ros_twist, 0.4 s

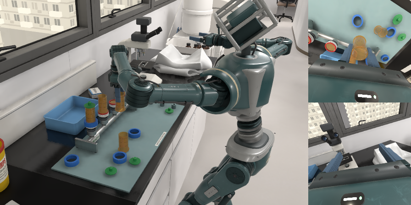R 492 -427 1195, 100 1 -1, 1 -100 1, 110. L 455 320 1068, 0 -1 -100, -42 91 -1, 42. Base. Camera -373 1225 1662, 51 -73 -45, -81 -59 3

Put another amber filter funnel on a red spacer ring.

right_twist: {linear: {x: 0.000, y: 0.000, z: 0.000}, angular: {x: 0.00, y: 0.00, z: 0.00}}
right_gripper: {position: 0.110}
left_twist: {linear: {x: 0.179, y: -0.140, z: 0.028}, angular: {x: 0.00, y: 0.01, z: -0.04}}
left_gripper: {position: 0.038}
cmd_vel: {linear: {x: 0.000, y: 0.000}, angular: {z: 0.000}}
